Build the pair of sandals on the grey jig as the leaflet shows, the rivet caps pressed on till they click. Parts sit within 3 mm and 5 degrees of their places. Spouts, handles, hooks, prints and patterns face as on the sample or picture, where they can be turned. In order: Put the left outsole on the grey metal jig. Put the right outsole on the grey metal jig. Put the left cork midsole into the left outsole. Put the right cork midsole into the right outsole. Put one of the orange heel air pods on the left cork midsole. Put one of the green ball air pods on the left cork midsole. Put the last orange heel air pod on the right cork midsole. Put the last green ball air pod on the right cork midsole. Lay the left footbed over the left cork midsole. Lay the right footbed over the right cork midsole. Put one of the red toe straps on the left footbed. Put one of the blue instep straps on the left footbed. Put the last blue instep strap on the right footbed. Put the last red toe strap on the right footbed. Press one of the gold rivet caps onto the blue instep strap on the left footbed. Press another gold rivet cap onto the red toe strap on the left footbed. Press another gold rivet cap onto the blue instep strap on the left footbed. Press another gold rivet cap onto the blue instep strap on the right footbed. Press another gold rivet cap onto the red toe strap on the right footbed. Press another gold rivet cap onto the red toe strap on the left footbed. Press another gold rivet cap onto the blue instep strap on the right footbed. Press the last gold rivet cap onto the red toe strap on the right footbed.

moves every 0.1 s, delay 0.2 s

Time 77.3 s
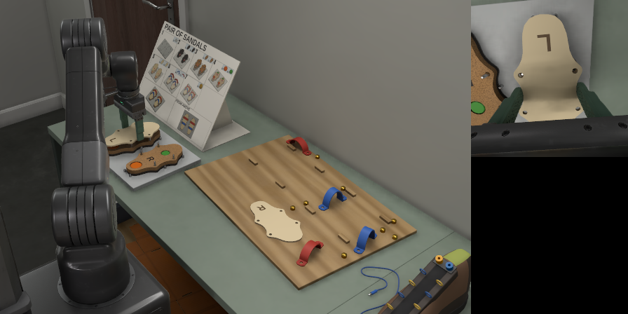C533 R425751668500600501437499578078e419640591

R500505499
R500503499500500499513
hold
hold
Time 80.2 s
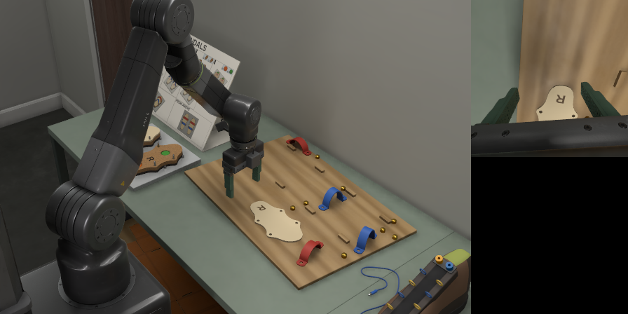C533 R518746584499600501578500563091e474612554

R529514473499505499500
R515516486500502499500
R505511495
hold
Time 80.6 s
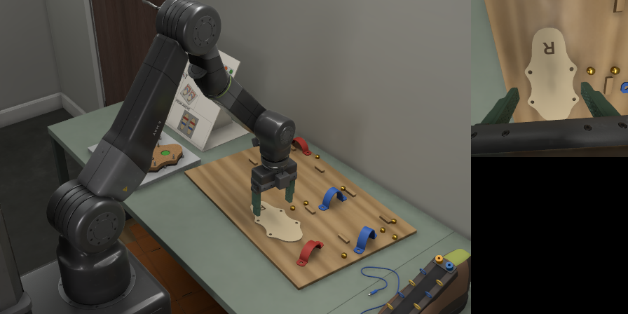C533 R531752572500600500584500554091e485616550

hold
hold
hold
hold
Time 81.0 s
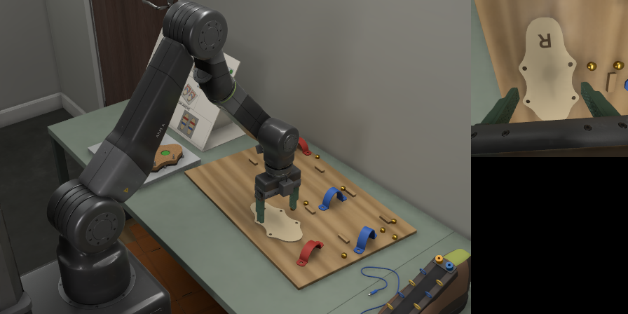C533 R532752572500600500584500554091e485616550

R499499500
hold
R499500500
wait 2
R499508499
R499517500500500501500
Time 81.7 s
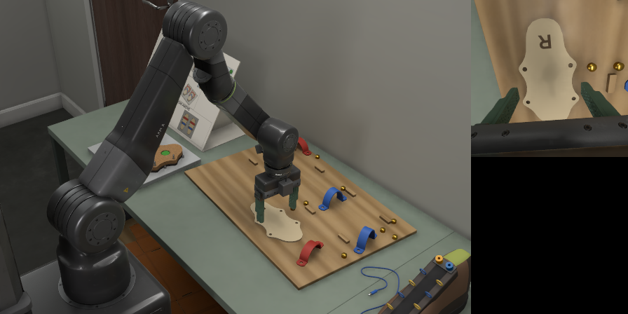C533 R532753572500600500584500554091e485616550

R499517500
R499511499500500500460
R499506499500500500460
R499502500500500500460
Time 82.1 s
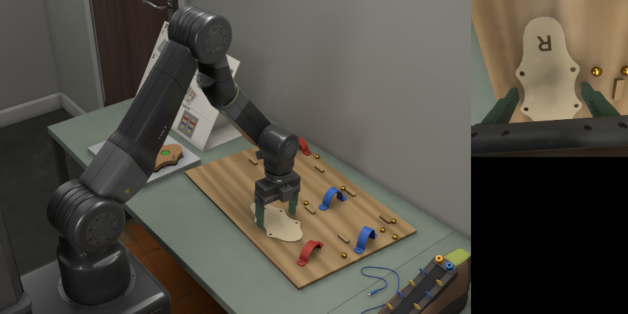C533 R531759572499600500584501554091e488621553

hold
R499500499500500500460
R500500499500500500490
R500500499500500499490
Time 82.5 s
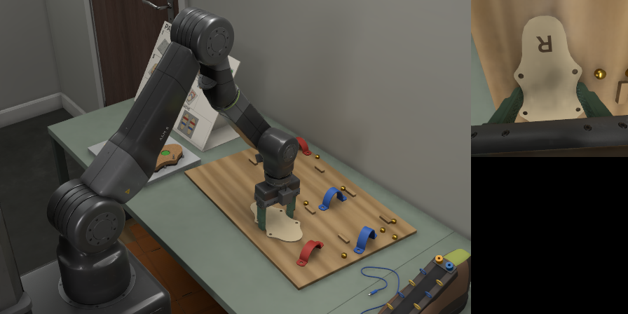C533 R531760573499600500584501554078e489621554

R499500499500500499490
R499500499500500500500
hold
hold
hold
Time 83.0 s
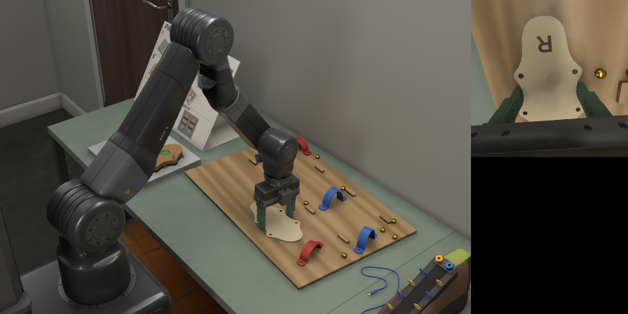C533 R531760572499600500584501554078e489621554

R498489500
R495477504500498499500
R481469515500494500500
R466469527500488500500
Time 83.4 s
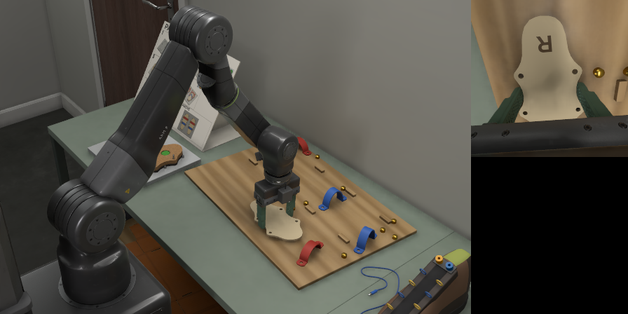C533 R531755573500600500583500555078e486618552

R456476535500479500500
R451485539500472500500
R450491541500468501500
R450494541501467501500
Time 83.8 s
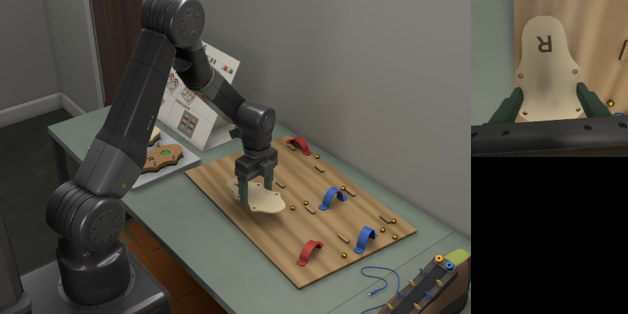C533 R513745587500600500564500577078e470611555

R449495541501467500500
R449495541501467500500
R449496541500467501500
R450496540500467501500
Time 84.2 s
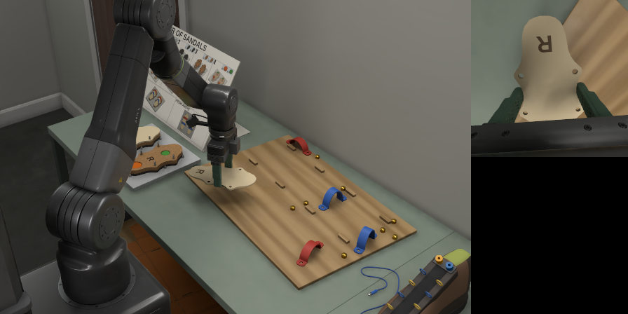C533 R491743606500600500518500598078e456610562

R450496540501467500500
R449495540501467500500
R449496540501468501500
R451497540501471501500
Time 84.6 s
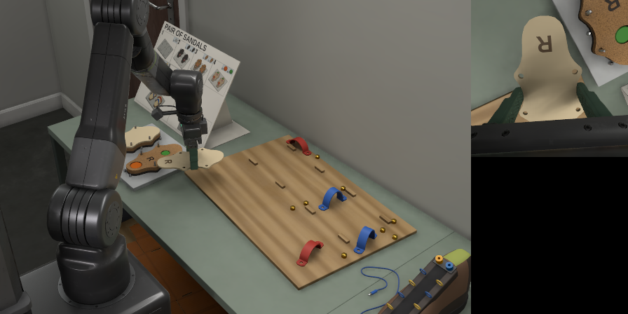C533 R466741626500600500463500593078e443613569

R454502537501479500500
R459509532500487500500
R474516520500493501500
R490519508
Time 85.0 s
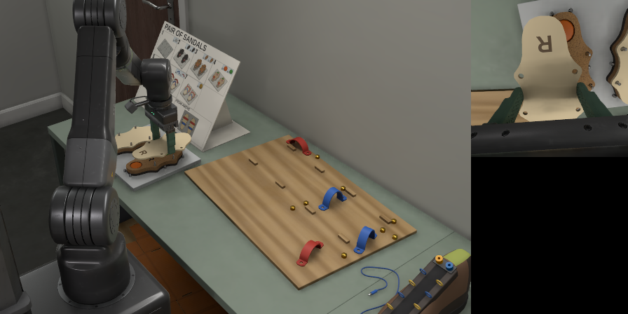C533 R448743640500600500439501579078e431619576

R499512501
R500503499
hold
hold
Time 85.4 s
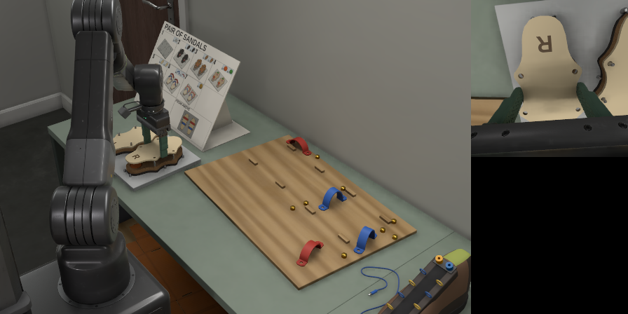C533 R446748643499600500437500578078e430623580

hold
hold
R501499498
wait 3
R499501499
R499504499500500499500
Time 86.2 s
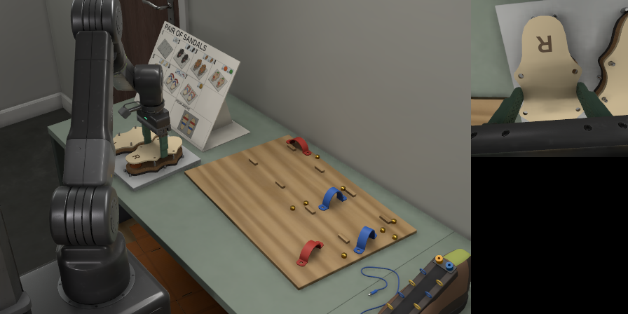C533 R446748642499600500437500578078e430623580

R500506499
R500507499
R500507499
R499507499
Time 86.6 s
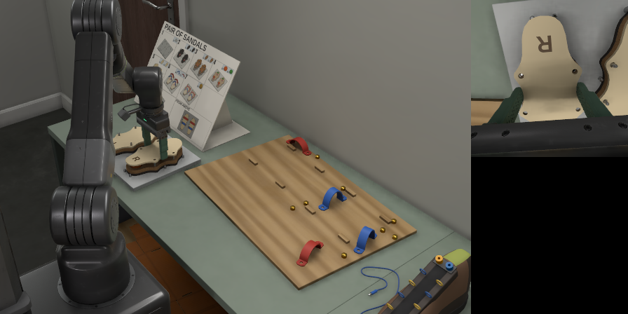C533 R446751643500600500437500578078e430624581

R500505499
R500503498500500500513
hold
hold
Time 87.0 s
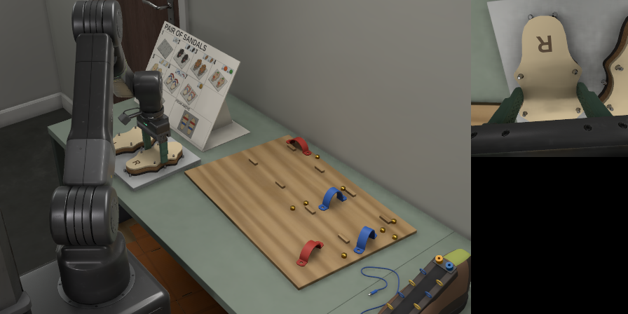C533 R446754642500600500437501578078e430626583

hold
hold
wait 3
R502487499
R508475500500501500500
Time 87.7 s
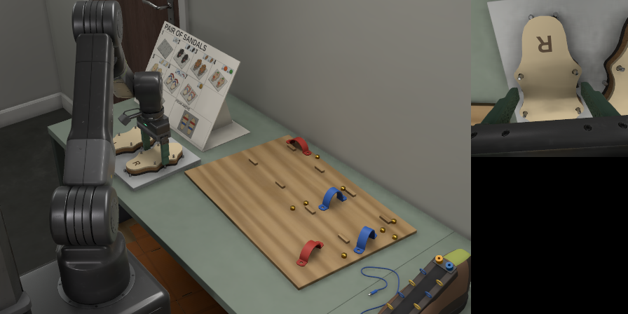C533 R446754642500600500437501578091e430626583

R525472500501506500500
R544477501501511499460
R556484502501519498460
R561492503502525498460
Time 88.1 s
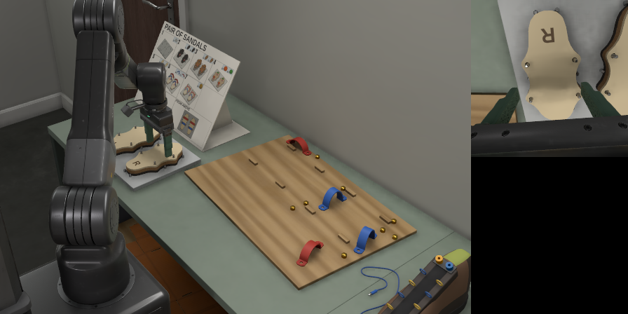C533 R453745643501600500442500582091e436621578

R562496505503529498500
R562497507504531497460
R562497509504531497467
R562497511505531498500
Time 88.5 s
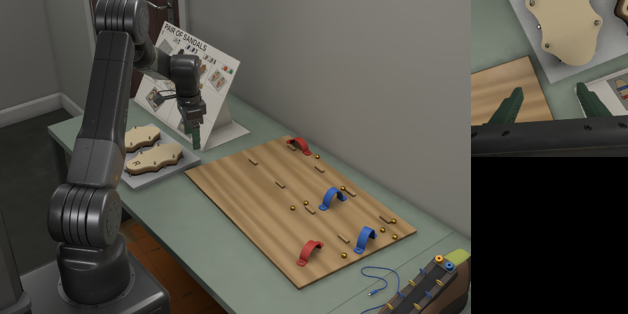C533 R480741645504600503478498597057e449624579

R561498512505531498500
R561499513505530499500
R561499514506530499500
R561498514506531499500
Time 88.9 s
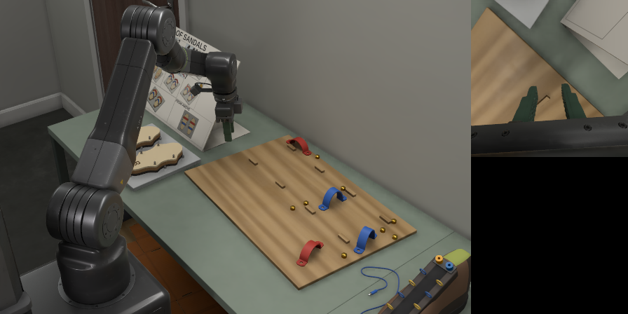C533 R507741651508599506524492597035e463633582

R560498515506530499500
R559500515506528499500
R557503515505522500500
R553507514504515500500
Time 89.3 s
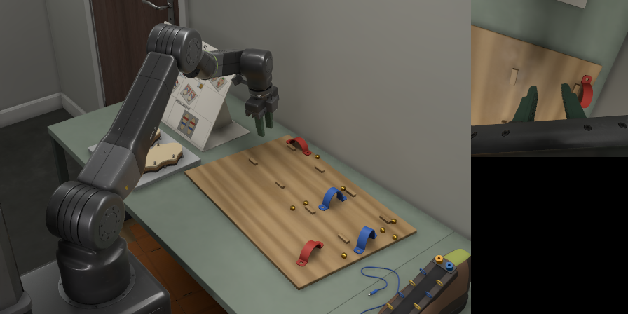C533 R534741658513599510564484575035e476648585

R537512509503508499500
R519515504502503499500
R507509502
R502503500500500500500
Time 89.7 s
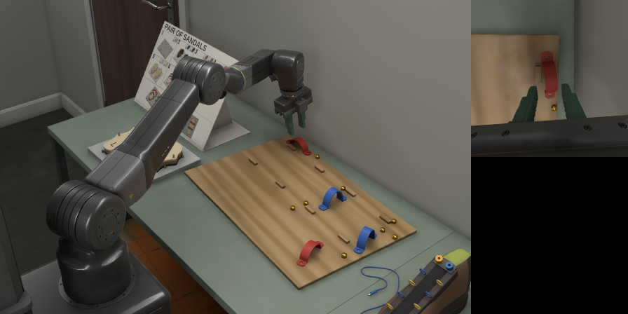C533 R553746663515598512578481560035e485668588

hold
hold
hold
hold
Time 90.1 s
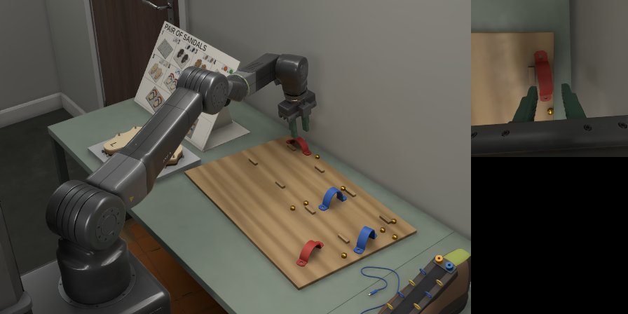C533 R554747663515598511578481559035e485671588

R499498499
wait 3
R499509499
R498518499
R499519499
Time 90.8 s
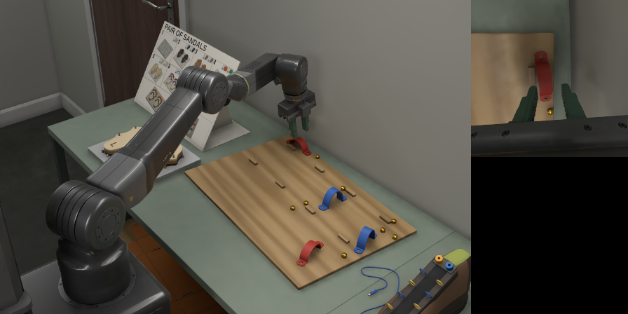C533 R554750664515598511578481560035e485671589

R500512498501500499465
R500506498
R499501499
hold
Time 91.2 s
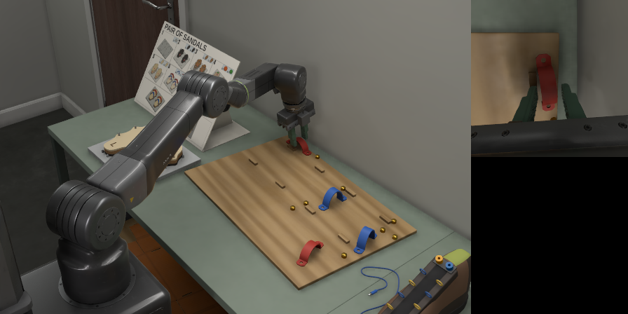C533 R554755664516598512578480559035e485673589

hold
R500499498
hold
hold
hold
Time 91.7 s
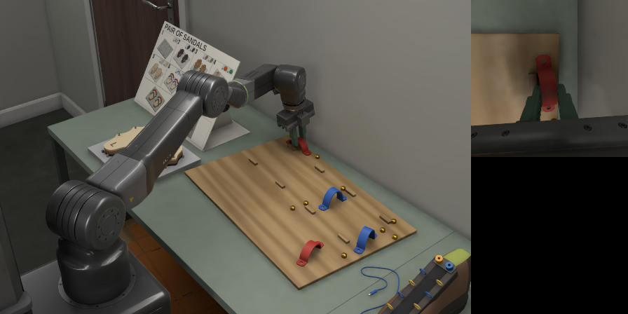C533 R554755664516598512578480559022e485673589

R499489498
R495478497
R481468492
R465466487
R452470482
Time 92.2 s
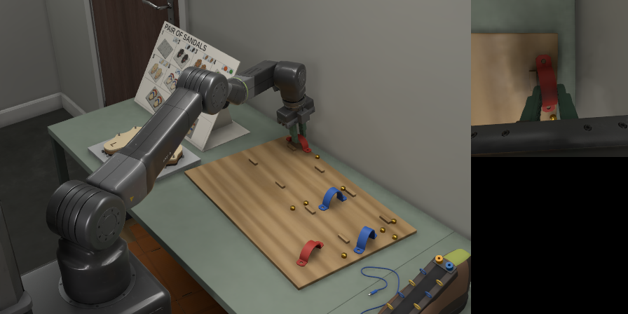C533 R550748662516598512578480559022e483663588

R446480479
R443487479499500501500
R442491479499499501500
R441493482
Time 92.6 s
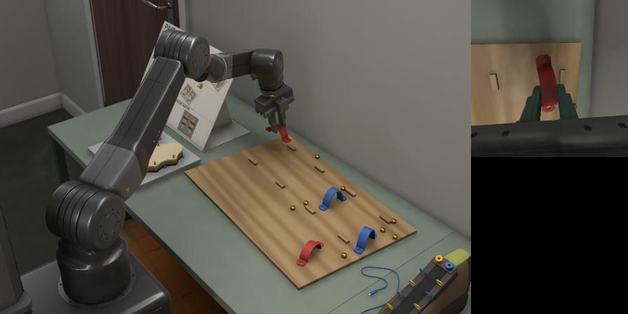C533 R528738655516598512578480559022e470637581

R440494487
R439495494
R438496499
R439496505500499501500
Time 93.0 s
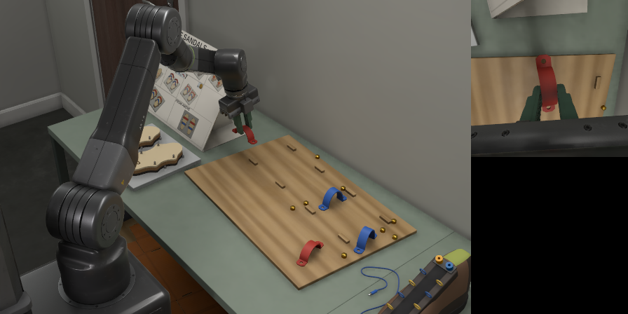C533 R502735649516598512577480560022e455624577

R439496510
R440497514
R441497517500499500500
R443498521
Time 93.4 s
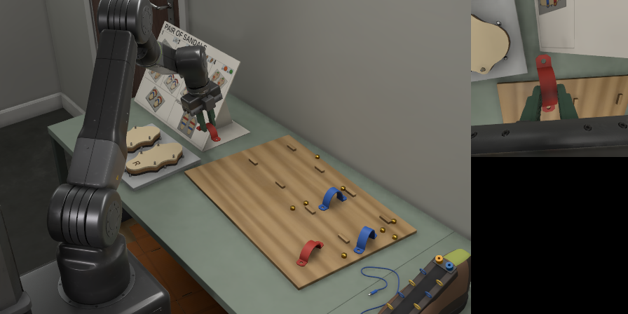C533 R478734653515598512577481561022e441621577

R444498523
R445499526
R446500527
R450507525
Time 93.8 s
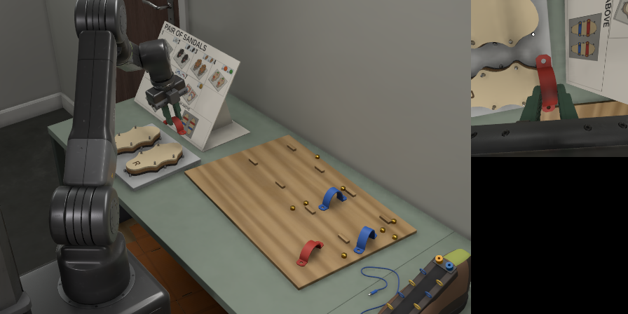C533 R453734662515598512577481561022e428625581

R457512522501499501500
R474517513
R490518504
R499512500500500500500
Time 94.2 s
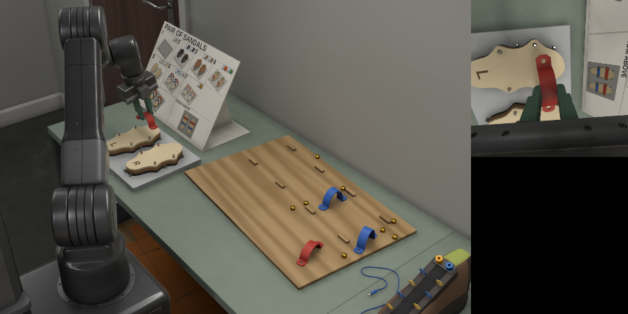C533 R432739674515598512576481562022e418633587

hold
hold
hold
hold
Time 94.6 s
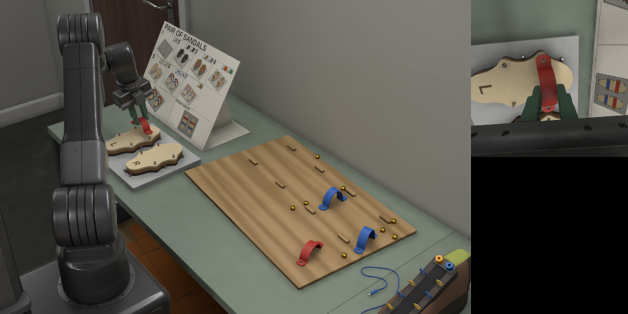C533 R432742674515598512576481562022e418635588

hold
R501499498
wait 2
R500499499
hold
R500500499
R499504500
R499508500
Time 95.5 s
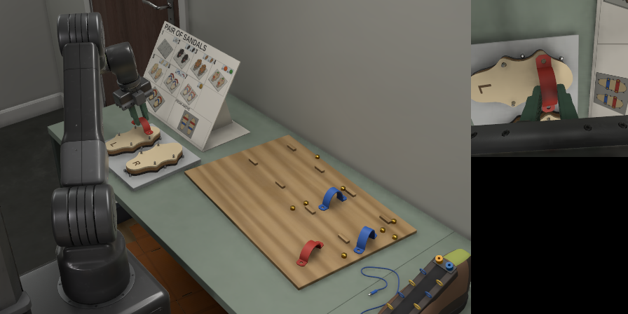C533 R432743674515598512576481562022e418635588

R499509500500500499500
R500507500
R500506499
R500505499501500500512
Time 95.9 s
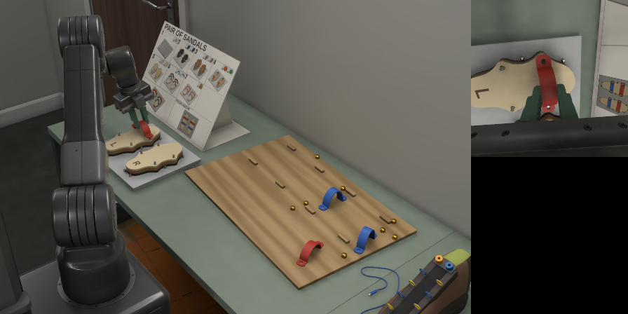C533 R432747674515598512576480562022e418638590

hold
hold
hold
hold
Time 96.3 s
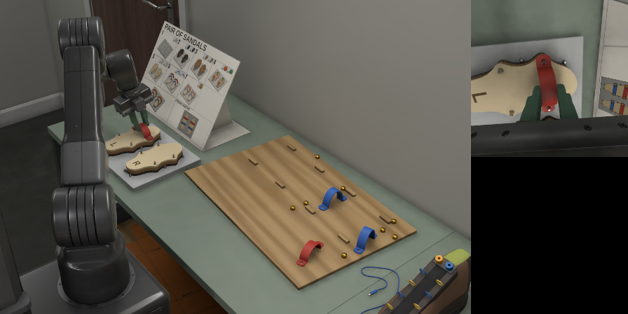C533 R432748674515598513576480562034e417639590

hold
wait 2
R500485498
R502471497
R511467492500501500500
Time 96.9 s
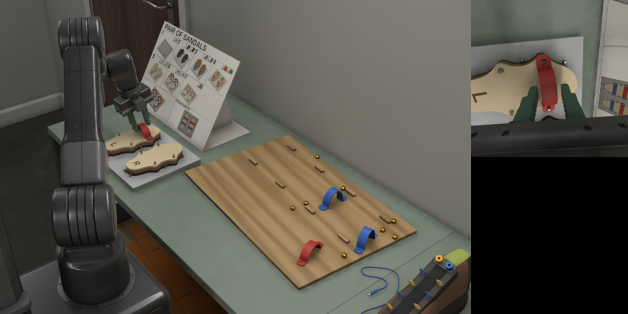C533 R432746674515598512576480562034e418637590

R523472486500502501500
R539482478500506502500
R550492470501510502500
R554498467501514503500
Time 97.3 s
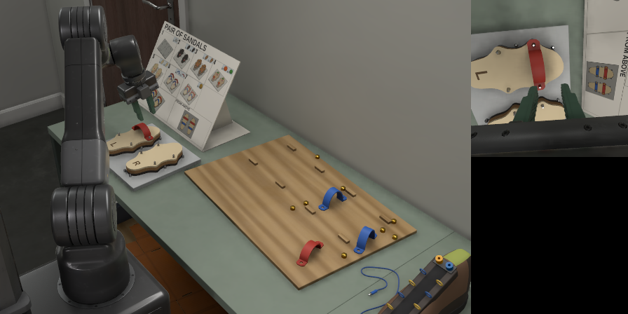C533 R442734669515598512579481558034e424628584

R554499467501517503500
R555500467501520504500
R555499466501522504500
R555499466501522504500
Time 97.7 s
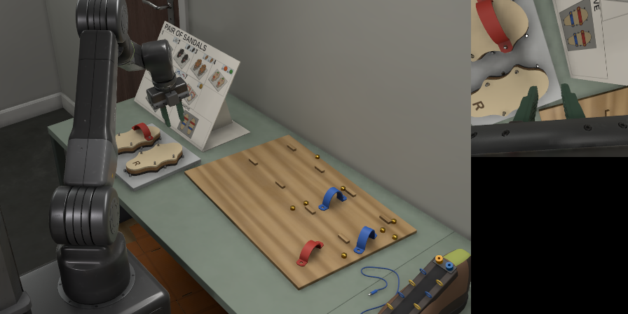C533 R466734655512599510592485537034e437621578

R554500467500522504500
R554500467500522504500
R554500467500522503500
R554500466500522503500
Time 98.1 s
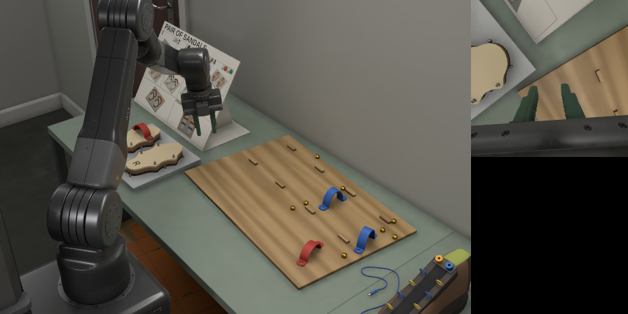C533 R493735639508599507600492500034e451618573

R555500467500522503500
R555499467500522503500
R554500467499522503500
R554500467499522503500
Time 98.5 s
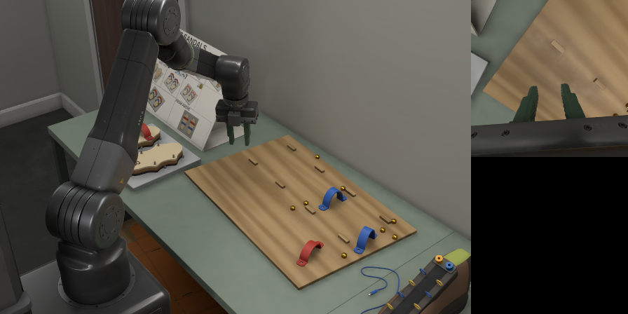C533 R514735627506600505595496471034e465618567

R555500467499523503500
R555500466499523502500
R554500467499522502500
R554500467499519502500
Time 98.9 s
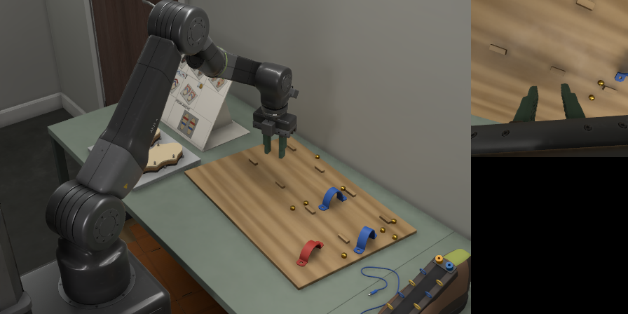C533 R541735611502600502577500436034e479622562

R554501467499517501500
R552506468499513501500
R548511471499508500500
R533517480499504500500
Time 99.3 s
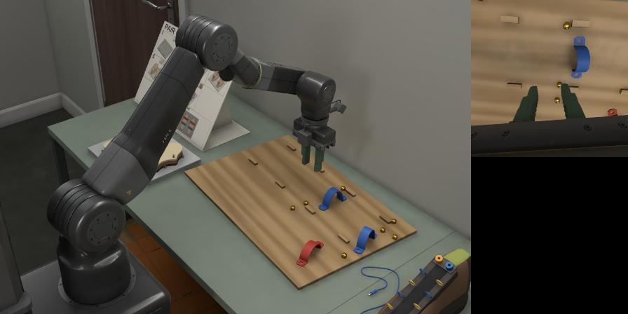C533 R562737598500600501562501421034e494629557

R516518490500502500500
R505511497
R500503499
hold
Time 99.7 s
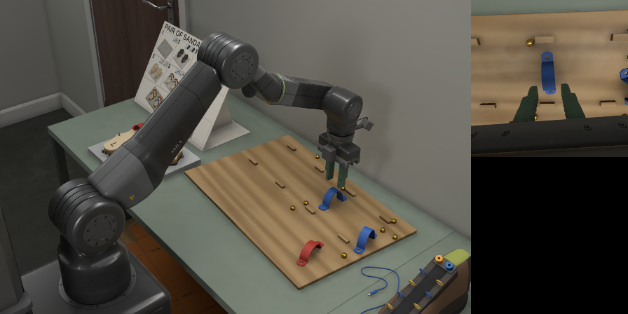C533 R572743593499600500558501419034e502636556

hold
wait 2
R499499501
R498499501
hold
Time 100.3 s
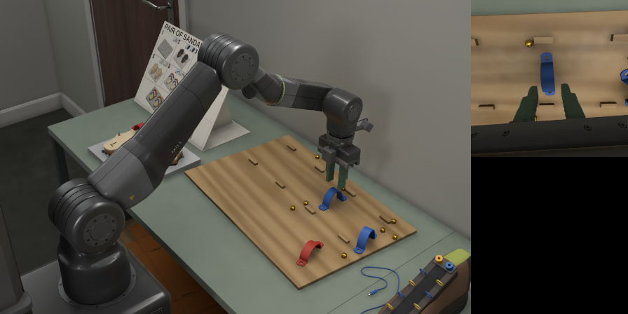C533 R572743593500600500558500419034e501636556

hold
hold
R499509500
R499518500
R499519500
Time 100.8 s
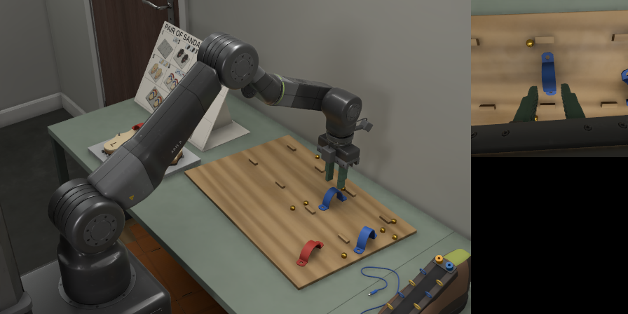C533 R571745593500600500558500419034e502637557

R499513500500500499466
R499506500
R499502499
hold
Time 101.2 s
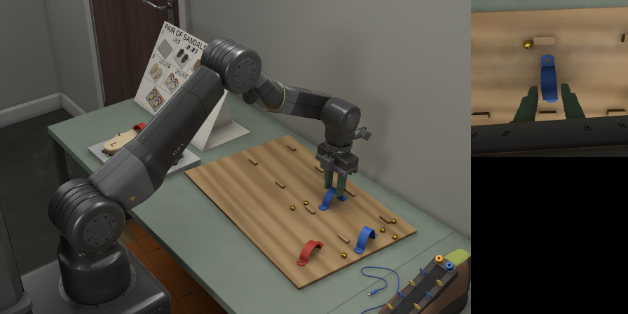C533 R571751594500600500558500419034e503640558

hold
hold
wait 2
R498489500
R494477502500499500500
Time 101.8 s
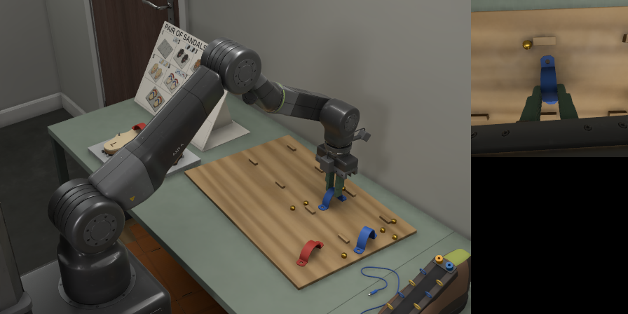C533 R571751593500600500558500419022e503640558

R478469509500497500500
R461469517500494500500
R449475524500490500500
R443484526499487500500
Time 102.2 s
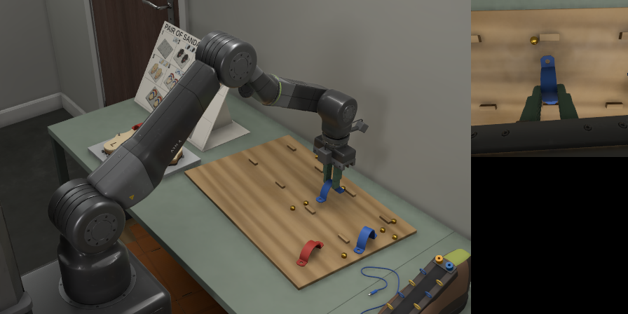C533 R565742596500600500561500421022e495630558

R441492527499483501500
R441495527500480501500
R441496526501478500500
R440496526501478500500
